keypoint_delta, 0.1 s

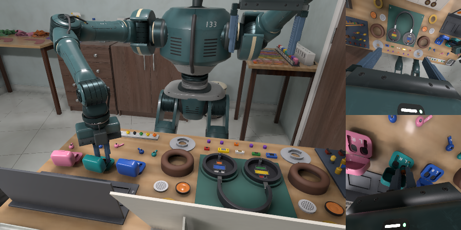R -200 431 538, 0 100 0, 91 0 41, 14. L 188 100 499, 0 100 0, -99 0 17, 110. Base. Camera 1268, 0 47 88, 100 -1 0

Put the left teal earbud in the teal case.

R500506500512500506488500495 L500500500
